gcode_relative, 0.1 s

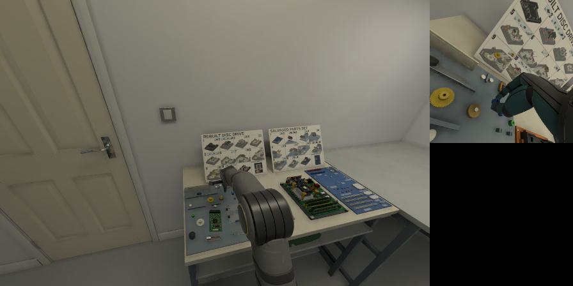R 587 -20 54, 1 0 -100, 96 -28 1, 2, tips 13 28 104, 13 49 105, 6 37 56. Base. Camera 30 142 629, 87 -16 -46, -18 -98 0

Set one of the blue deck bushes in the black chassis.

G91 G1 X-13.9 Y-23.0 Z0.7 A0.0 B0.0 C2.2 S0.0
